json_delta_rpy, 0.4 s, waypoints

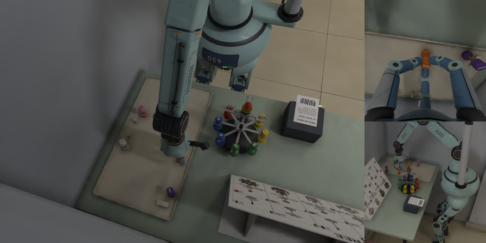R 511 -30 848, 0 -1 -100, 93 -37 0, 17, tips 0 -16 146, 15 9 146, -15 8 146. Base. Camera 770 129 1677, -41 -20 -89, -32 95 -7

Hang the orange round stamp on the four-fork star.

{"arm": {"position": {"x": -2.2, "y": 2.0, "z": 17.0}, "rotation": {"roll": 0.3, "pitch": 0.4, "yaw": 0.0}, "grip": 0.02, "thumb": {"thumb_x": 0.0, "thumb_y": 9.2, "thumb_z": -4.3}, "index": {"index_x": -11.4, "index_y": -6.6, "index_z": -6.4}, "middle": {"middle_x": 11.1, "middle_y": -6.8, "middle_z": -6.0}}}
